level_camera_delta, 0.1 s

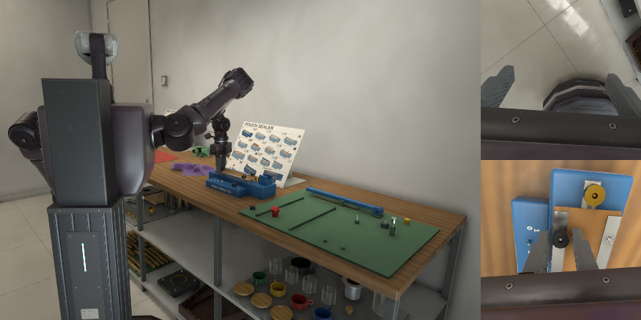R -85 393 1458, 0 100 0, 57 0 82, 26. L -639 589 1470, 0 100 0, 100 0 7, 110. Base. Camera 1237, 0 23 97, 100 -2 0

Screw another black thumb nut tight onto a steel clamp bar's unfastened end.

R499499500500449500500 L500500500500500500500
